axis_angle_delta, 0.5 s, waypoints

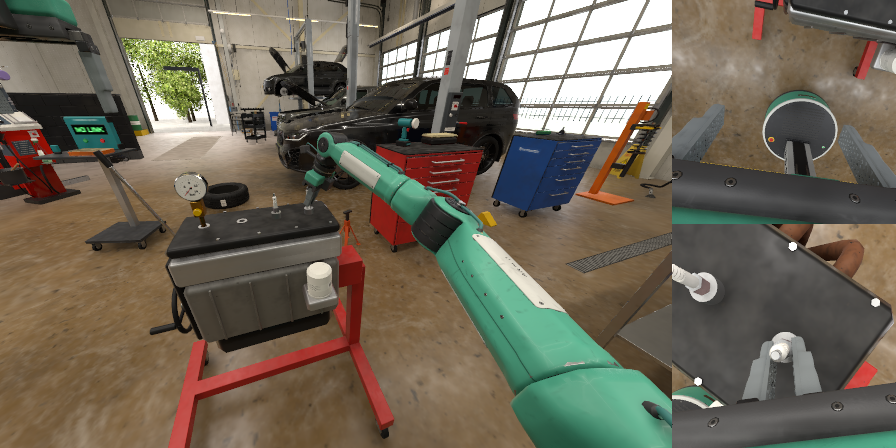R 846 -169 45, 30 32 -90, 71 -71 -1, 16. L 615 235 336, 0 0 -100, 0 -100 0, 110. Camera 144 -29 337, 84 -28 -47, -32 -95 0

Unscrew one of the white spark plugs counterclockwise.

right position: 0.2 -0.3 0.0; rotation: 0.00 -0.01 1.00 21.1; gripper: 0.0
left position: 0.0 0.0 0.0; rotation: -0.07 -0.99 -0.10 0.1
